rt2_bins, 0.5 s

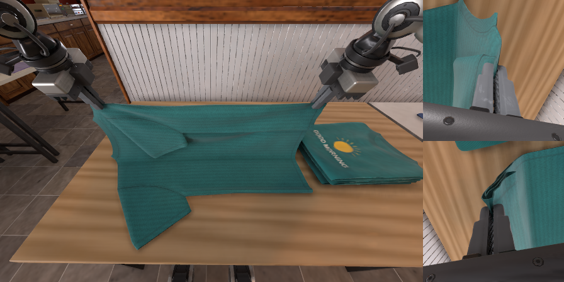R 486 -298 1041, 32 1 -95, -95 -1 -32, 3. L 479 316 1043, 33 0 -94, 94 1 33, 4. Base. Head 0 45. Camera 121 0 1254, 71 0 -71, 0 -100 0

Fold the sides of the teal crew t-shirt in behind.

0 155 128 97 126 125 126 255 158 128 98 128 126 128 255 128 128 128 128 128
